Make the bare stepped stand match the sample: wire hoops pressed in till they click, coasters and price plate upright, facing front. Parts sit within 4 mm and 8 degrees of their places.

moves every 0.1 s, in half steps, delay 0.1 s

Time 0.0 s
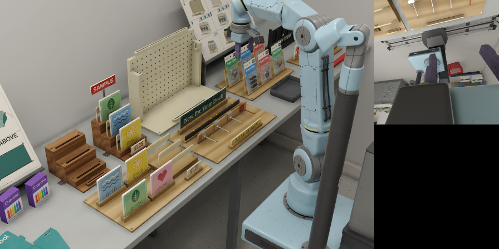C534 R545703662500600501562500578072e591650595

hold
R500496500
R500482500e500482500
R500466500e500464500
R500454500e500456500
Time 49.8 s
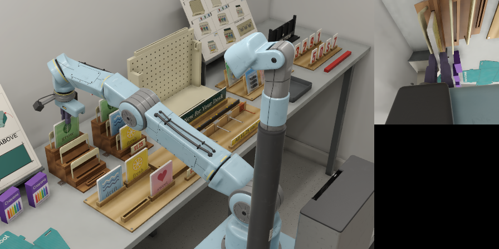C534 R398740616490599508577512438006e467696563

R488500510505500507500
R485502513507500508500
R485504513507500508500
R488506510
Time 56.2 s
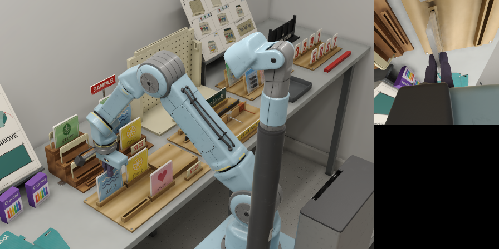C534 R437762575499600500578500437006e484654540

R480436522
R468430538
R456436554
R447448563
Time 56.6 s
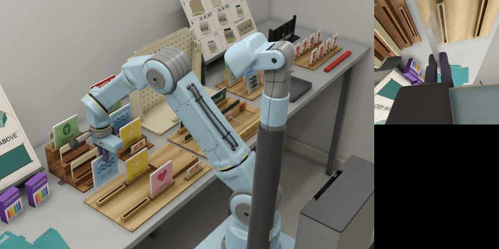C534 R433749580499600500578500437006e487652540

R439464570
R435478573
R438492572
R442504567
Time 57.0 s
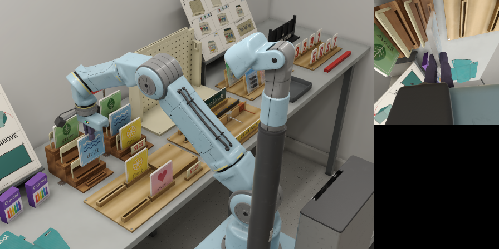C534 R420740594500600499578500437006e480662547

R446518560
R450536556
R467540539
R482536522
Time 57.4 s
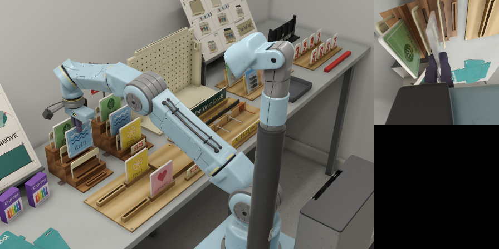C534 R408744607500600499578500437006e471681557

R494522508
hold
hold
hold
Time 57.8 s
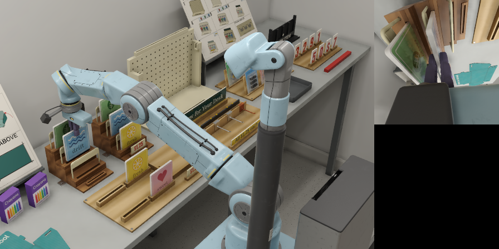C534 R406749610499600500578500437006e469688560

R498500499
R498504499
R498508499
R500508500
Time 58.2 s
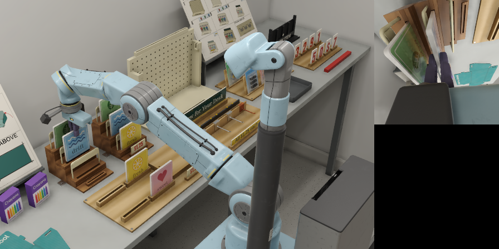C534 R406749610499600500578500437006e469688560

R500508500
R500510500
R500510500
R500510500
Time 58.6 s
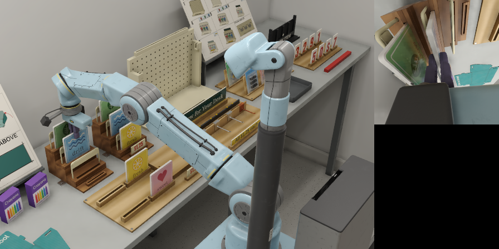C534 R406752610499600500578500437006e469688560

R500508500
R500510500
R501508498
R501504498
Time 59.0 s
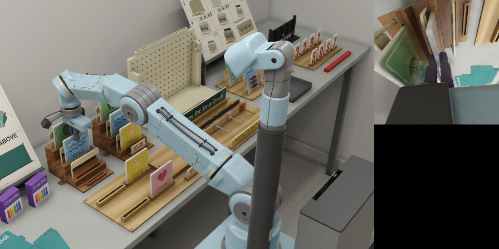C534 R406754610499600500578500437006e469689560

hold
hold
R500502500498500499510
R500502500498500499506
hold
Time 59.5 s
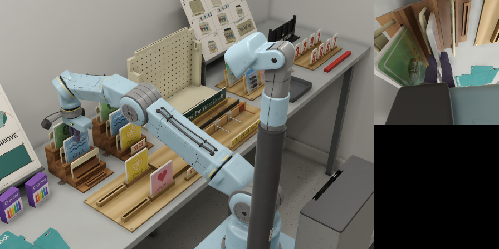C534 R406754610499600499578500437012e468689560

hold
R499494502
R496476503
R498460504
R502460501
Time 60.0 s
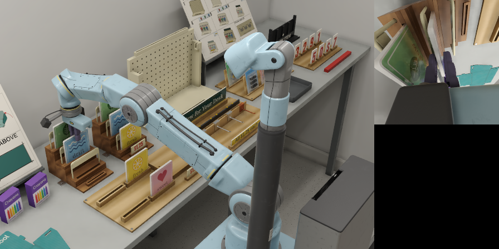C534 R405752611500600499578500437012e468690560

R514466503499500502500
R542476501
R570482499499500502518
R589492495496500503500
